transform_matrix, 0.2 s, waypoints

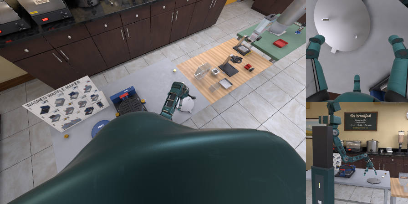R 396 -335 90, 2 1 -100, -18 98 1, 148, tips 0 -91 148, 78 45 149, -78 45 149. Base. Camera 88 -18 852, 41 -13 -90, -30 -95 0
matrix: -0.984 -0.179 0.022 0.396 -0.179 0.984 0.014 -0.335 -0.024 0.010 -1.000 0.090; gripper: 0.148; thumb: 0.000 -0.091 0.148; index: 0.078 0.045 0.149; middle: -0.078 0.045 0.149
base: 0.000 0.000 0.000

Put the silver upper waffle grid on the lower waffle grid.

matrix: -0.984 0.176 0.039 0.395 0.176 0.984 0.010 -0.341 -0.037 0.016 -0.999 0.092; thumb: 0.000 -0.108 0.137; index: 0.093 0.054 0.138; middle: -0.093 0.054 0.138
